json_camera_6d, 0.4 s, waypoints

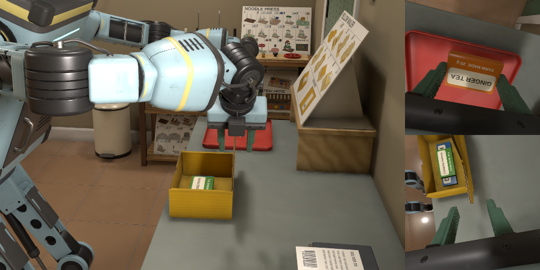R 68 21 1041, 3 66 75, 100 2 -5, 45. L 151 -95 1759, -1 93 36, 99 5 -11, 79. Base. Camera 610, 1 -93 -36
{"right": {"position": [0.068, 0.021, 1.041], "rotation": [0.053, -0.754, 0.654, 0.998, 0.023, -0.054], "gripper": 0.045}, "left": {"position": [0.151, -0.095, 1.759], "rotation": [0.118, -0.359, 0.926, 0.993, 0.051, -0.107], "gripper": 0.079}, "base": [0.000, 0.000, 0.000]}

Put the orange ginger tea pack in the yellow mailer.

{"right": {"position": [0.068, 0.020, 1.041], "rotation": [0.053, -0.754, 0.654, 0.998, 0.023, -0.054], "gripper": 0.045}, "left": {"position": [0.094, -0.061, 1.615], "rotation": [0.534, -0.302, 0.790, 0.846, 0.199, -0.495], "gripper": 0.076}, "base": [0.000, 0.000, 0.000]}
